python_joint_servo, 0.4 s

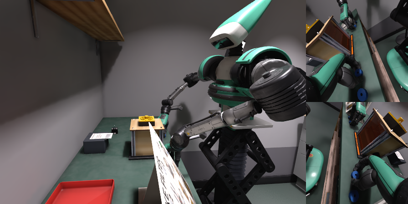R joints 31 76 -66 121 75 -33 -23, 330 -201 17, -2 -1 -100, 49 87 -2, 21, tips 14 27 124, 24 64 125, 7 63 125, -10 43 56, -22 41 51. L joints 85 63 -123 117 86 -22 -28, 334 138 15, 0 0 -100, -27 96 0, 19, tips 15 -28 124, 24 -63 125, 6 -62 125, -10 -43 56, -22 -42 51. Torso joints 366. Base. Camera 473 798 450, -7 -98 -21, -100 7 0
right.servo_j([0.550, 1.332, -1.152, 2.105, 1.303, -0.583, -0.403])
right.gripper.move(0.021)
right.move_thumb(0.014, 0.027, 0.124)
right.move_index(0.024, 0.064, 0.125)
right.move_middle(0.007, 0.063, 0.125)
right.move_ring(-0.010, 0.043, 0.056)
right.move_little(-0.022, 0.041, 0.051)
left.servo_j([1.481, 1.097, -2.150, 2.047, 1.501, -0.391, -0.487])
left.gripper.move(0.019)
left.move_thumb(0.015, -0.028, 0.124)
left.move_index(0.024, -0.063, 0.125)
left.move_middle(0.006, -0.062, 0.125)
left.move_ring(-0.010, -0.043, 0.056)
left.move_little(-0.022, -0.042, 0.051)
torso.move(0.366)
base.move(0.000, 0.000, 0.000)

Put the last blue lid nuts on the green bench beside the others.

right.servo_j([0.550, 1.331, -1.152, 2.103, 1.304, -0.584, -0.404])
right.gripper.move(0.028)
right.move_thumb(0.014, 0.024, 0.124)
right.move_index(0.024, 0.068, 0.125)
right.move_middle(0.006, 0.068, 0.125)
right.move_little(-0.021, 0.041, 0.051)
left.servo_j([1.479, 1.093, -2.151, 2.043, 1.503, -0.390, -0.489])
left.gripper.move(0.004)
left.move_thumb(0.017, -0.044, 0.120)
left.move_index(0.022, -0.054, 0.122)
left.move_middle(0.006, -0.058, 0.123)
left.move_little(-0.021, -0.042, 0.051)
